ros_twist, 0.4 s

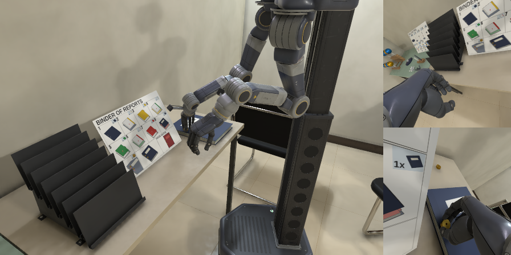R 464 -204 44, 0 0 -100, 26 -97 0, 16, tips 15 32 124, 21 62 125, 4 64 126, -13 58 122, -28 60 110. L 343 301 241, 0 0 -100, -97 -26 0, 20, tips 15 -29 124, 21 -64 126, 4 -64 125, -12 -65 122, -28 -67 109. Base. Camera 296 1095 739, 9 -88 -47, -100 -10 -1

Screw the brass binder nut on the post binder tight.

right_twist: {linear: {x: -0.003, y: 0.000, z: 0.001}, angular: {x: -0.01, y: 0.00, z: 0.13}}
right_gripper: {position: 0.020}
right_thumb: {thumb_x: -0.005, thumb_y: -0.044, thumb_z: 0.013}
right_index: {index_x: 0.002, index_y: 0.021, index_z: 0.006}
right_middle: {middle_x: -0.002, middle_y: 0.025, middle_z: 0.008}
right_ring: {ring_x: 0.000, ring_y: 0.005, ring_z: 0.000}
right_little: {little_x: 0.000, little_y: 0.005, little_z: 0.000}
left_twist: {linear: {x: 0.000, y: 0.000, z: 0.000}, angular: {x: 0.00, y: 0.00, z: 0.00}}
left_gripper: {position: 0.019}
left_thumb: {thumb_x: 0.000, thumb_y: 0.000, thumb_z: 0.000}
left_index: {index_x: 0.000, index_y: 0.000, index_z: 0.000}
left_middle: {middle_x: 0.000, middle_y: 0.000, middle_z: 0.000}
left_ring: {ring_x: 0.000, ring_y: 0.000, ring_z: 0.000}
left_little: {little_x: 0.000, little_y: 0.000, little_z: 0.000}
cmd_vel: {linear: {x: 0.000, y: 0.000}, angular: {z: 0.000}}
